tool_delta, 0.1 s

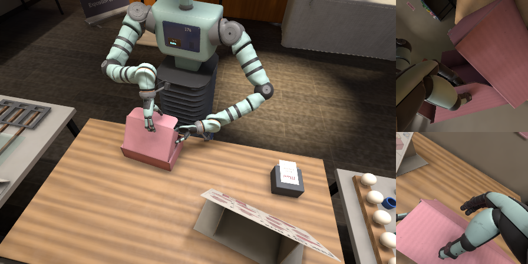R -154 686 600, 30 95 7, -31 17 -94, 75, tips 12 -4 104, 18 83 105, 3 83 105. L -78 786 570, -55 9 -83, 83 0 -55, 0, tips 12 -34 103, 17 -44 104, 3 -46 103. Base. Camera 1689, 3 78 62, 100 -4 0

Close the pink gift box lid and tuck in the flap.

R500501506501500500499t500500500i500499500m500500500 L501500501500500500500t502484494i500519489m500502499 B500500500
